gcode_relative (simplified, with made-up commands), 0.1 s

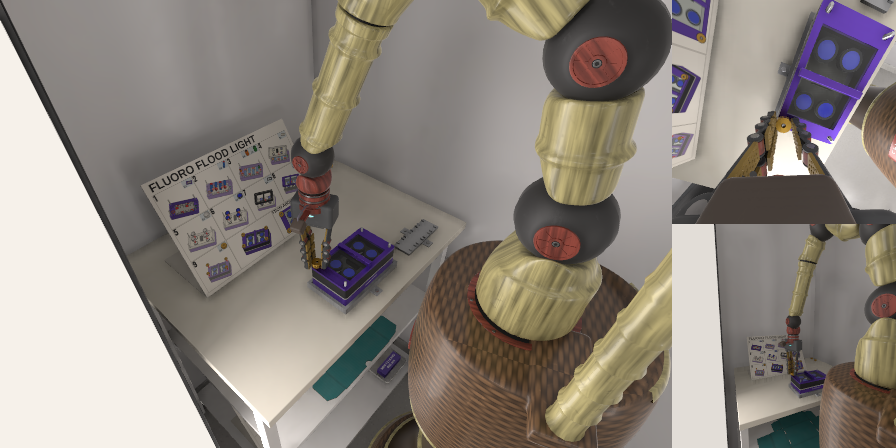R 454 -73 100, 0 0 -100, -100 -6 0, 23. Base. Camera 166 514 775, 29 -70 -66, -93 -38 0

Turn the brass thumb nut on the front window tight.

G91 G1 X0.0 Y0.0 Z0.0 A0.0 B0.0 C-12.1 S13.5
